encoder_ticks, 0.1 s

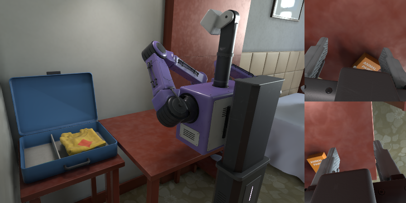R joints 147 100 59 135 -15 -150 103, 321 -361 222, 0 0 -100, 0 -100 0, 60. L joints 135 -5 73 109 -29 -72 145, 272 -111 157, 0 0 -100, 48 -88 0, 90. Torso joints 620. Base. Camera -449 714 587, 77 -55 -32, -57 -82 4
3723,3180,2722,3582,1880,336,3219,60,3579,1989,2876,3285,1716,1228,3693,90,620,0,0,2048

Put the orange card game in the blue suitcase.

3724,3178,2719,3581,1877,339,3216,60,3578,1989,2875,3284,1716,1228,3692,90,620,0,0,2034
